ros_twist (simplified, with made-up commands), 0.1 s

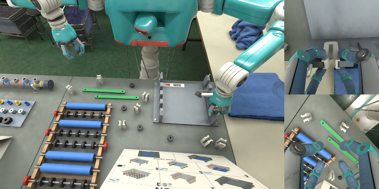R 359 -309 1016, 0 0 -100, 0 100 0, 41, tips 0 -27 123, 27 0 123, 0 27 123, -27 0 123. L 486 325 849, 1 14 -99, -72 -69 -10, 33, tips 0 23 123, 22 0 124, 0 -23 123, -21 0 123. Base. Camera 823 50 1417, -56 -8 -83, -11 99 -3

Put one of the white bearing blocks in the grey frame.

right_twist: {linear: {x: 0.000, y: 0.000, z: 0.000}, angular: {x: 0.00, y: 0.00, z: 0.00}}
right_gripper: {position: 0.041}
right_thumb: {thumb_x: 0.000, thumb_y: 0.000, thumb_z: 0.000}
right_index: {index_x: 0.000, index_y: 0.000, index_z: 0.000}
right_middle: {middle_x: 0.000, middle_y: 0.000, middle_z: 0.000}
right_ring: {ring_x: 0.000, ring_y: 0.000, ring_z: 0.000}
left_twist: {linear: {x: 0.014, y: 0.002, z: 0.117}, angular: {x: 0.00, y: 0.00, z: 0.00}}
left_gripper: {position: 0.040}
left_thumb: {thumb_x: 0.000, thumb_y: 0.018, thumb_z: 0.001}
left_index: {index_x: 0.014, index_y: 0.000, index_z: 0.002}
left_middle: {middle_x: 0.000, middle_y: -0.014, middle_z: 0.002}
left_ring: {ring_x: -0.015, ring_y: 0.000, ring_z: 0.002}
cmd_vel: {linear: {x: 0.000, y: 0.000}, angular: {z: 0.00}}
